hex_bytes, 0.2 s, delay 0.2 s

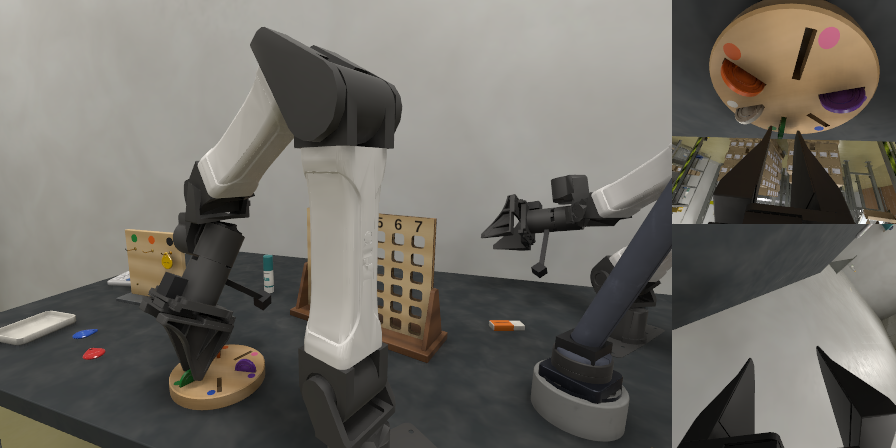R 403 189 846, -70 22 68, -68 -50 -54, 75. L -199 278 431, -33 86 -38, 75 0 -66, 28. Camera 317, 0 17 99, 100 0 0

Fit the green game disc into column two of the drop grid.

8008008008008008000008087FA80C80A8027FA9F0
